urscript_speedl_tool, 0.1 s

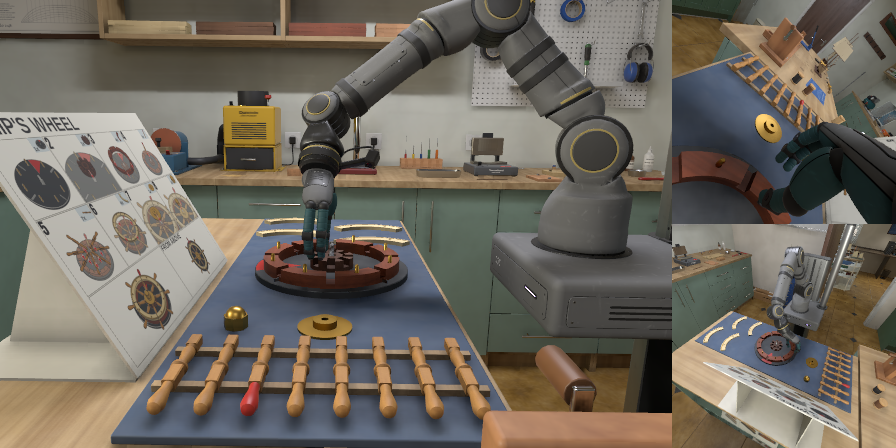R -20 188 706, 1 100 -3, -17 -3 -98, 33, tips 13 16 105, 18 62 105, 3 62 105. Base. Camera 268, 0 21 98, 100 -1 0

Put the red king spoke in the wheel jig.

speedl(in_tool([0.000, 0.000, 0.000, 0.00, 0.00, 0.00]), a=5)
rq_move(136)
set_thumb([-0.001, -0.054, 0.005])
set_index([-0.010, 0.065, 0.010])
set_middle([0.005, -0.075, -0.055])
set_base([0.000, 0.000, 0.00])
